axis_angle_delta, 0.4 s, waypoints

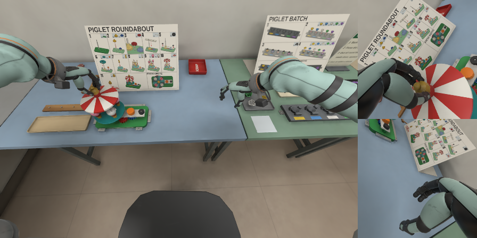R 514 -196 122, 0 0 -100, 70 71 0, 51, tips 13 8 105, 20 71 105, 5 71 106. L 503 320 187, 0 1 -100, -97 23 0, 18, tips 15 -25 104, 21 -56 105, 4 -55 105. Base. Head 1 46. Camera 170 3 517, 54 1 -84, 2 -100 0

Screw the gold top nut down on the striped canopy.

right position: 0.0 0.0 0.0; rotation: 0.98 -0.16 -0.12 0.1; gripper: 5.0; thumb: -0.1 0.0 0.0; index: 0.0 0.0 0.0; middle: 0.0 0.0 0.0
left position: 0.0 0.0 0.0; rotation: -0.01 0.00 -1.00 35.0; gripper: 0.3; thumb: 0.0 -2.1 -0.8; index: -0.2 1.3 -0.4; middle: 0.0 1.1 -0.4
base: 0.0 0.0 0.0
